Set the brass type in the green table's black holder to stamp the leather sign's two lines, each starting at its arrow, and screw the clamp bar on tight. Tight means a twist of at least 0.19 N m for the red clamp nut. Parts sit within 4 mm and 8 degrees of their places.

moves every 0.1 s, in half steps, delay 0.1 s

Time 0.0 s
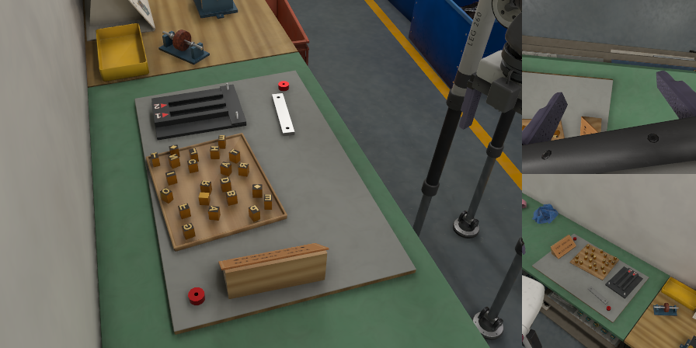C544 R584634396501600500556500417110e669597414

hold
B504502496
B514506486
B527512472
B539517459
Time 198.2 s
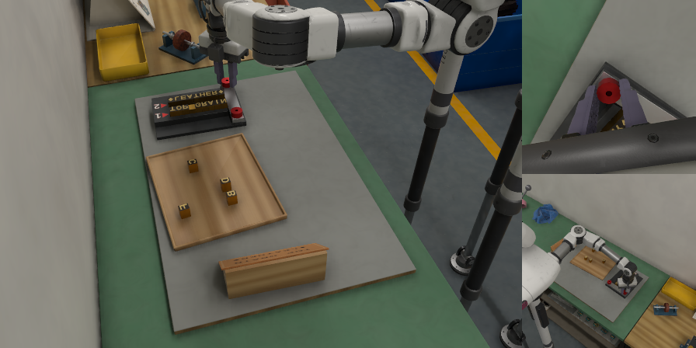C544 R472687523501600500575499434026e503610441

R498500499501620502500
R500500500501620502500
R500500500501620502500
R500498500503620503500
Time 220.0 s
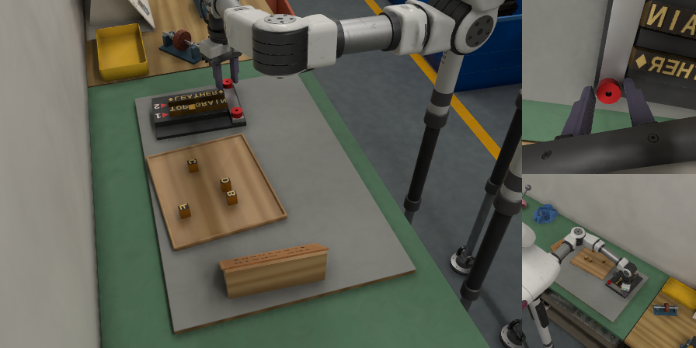C544 R472688523500600500435500424036e502612440

R500500500501382498500
R500500500500380500500
R500500500500380500500
R500500500501380498500
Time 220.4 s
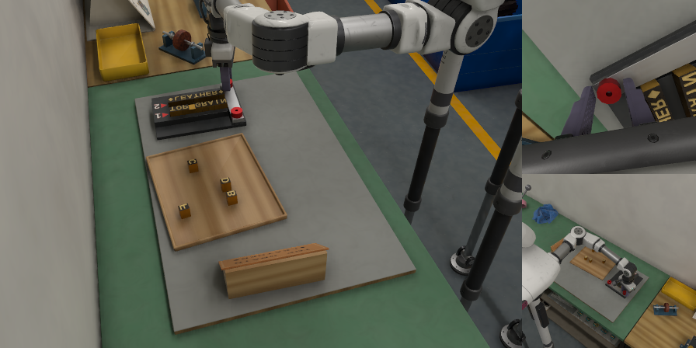C544 R472688523500600500517500402036e503611441

R500500500501380498500
R500500500500380500500
R500500500500382500500e500498500
R500500500501382498500
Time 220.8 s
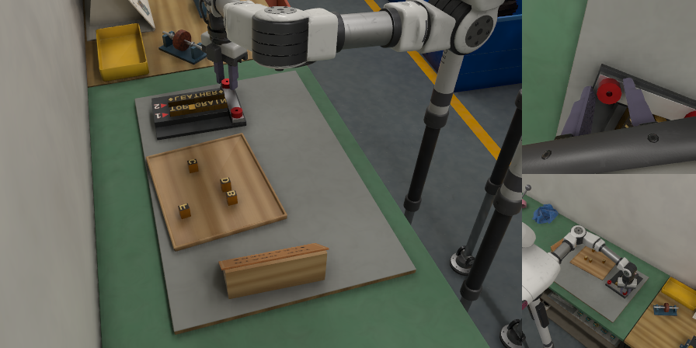C544 R472688523500600500587500451036e503610441

R500500500501380498500
R500500500500380500500
R500500500500380500500
R500498500500380500500
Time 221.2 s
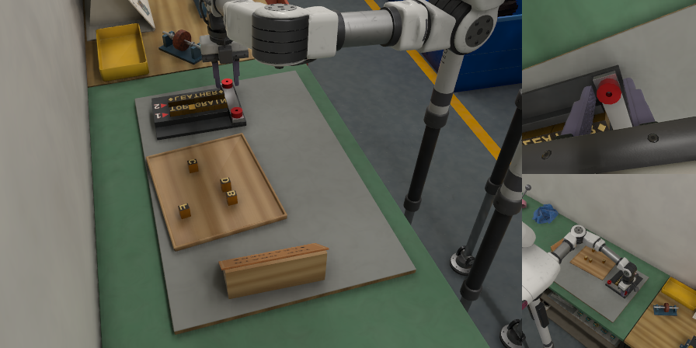C544 R472688523500600500593500537036e503608441

R500498500500380500500
R500500500501380498500
R500500500501380498500
R500500500500382500500
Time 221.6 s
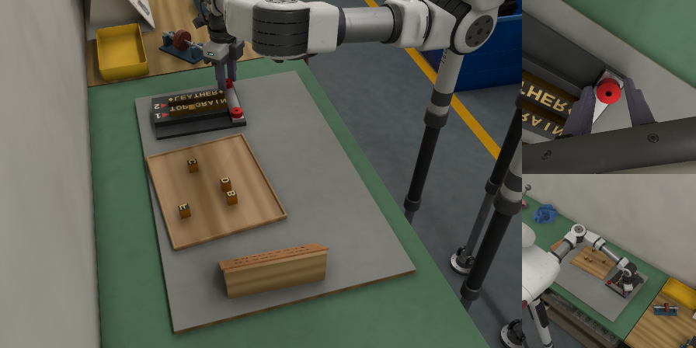C544 R472687523500600500530500595036e503605442

R500500500500382500500
R500500500500380500500e499496502
R500500500501380498500
R500500500501380498500
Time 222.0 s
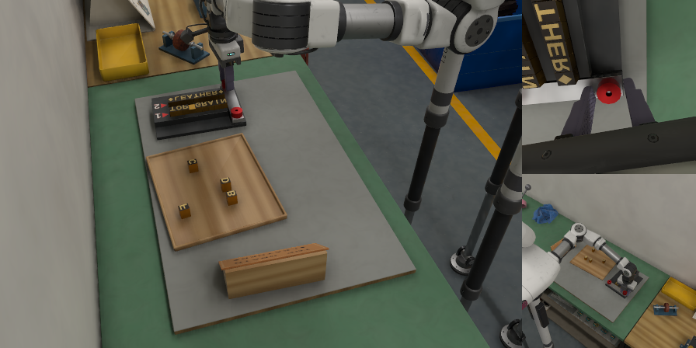C544 R472687523500600500445500584036e503603442

R500500500500380500496
R499500502500380500500
R500500500501390498465
R500500500501430498500
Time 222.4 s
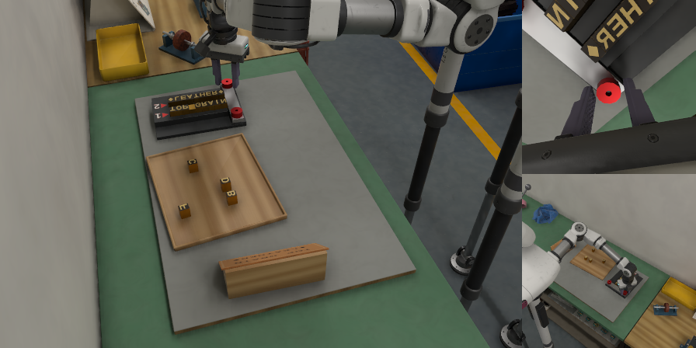C544 R472687523500600500401500513036e503600444

R500500500500474500500
hold
R500500500500508500500
R500500500499548502500
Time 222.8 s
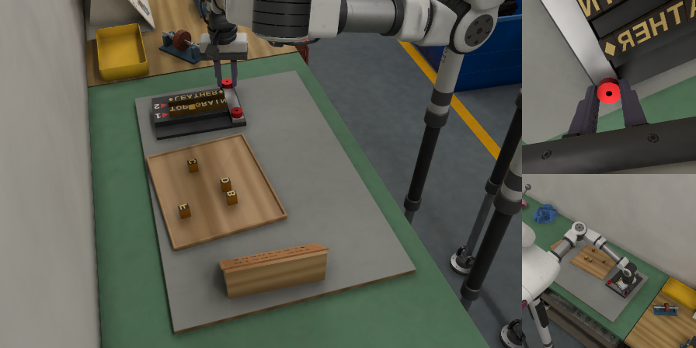C544 R472687523500600500400500503026e503600444

R500500500499594502500
R500500500499616502500
R500500500499618502500
R500500500501618502500
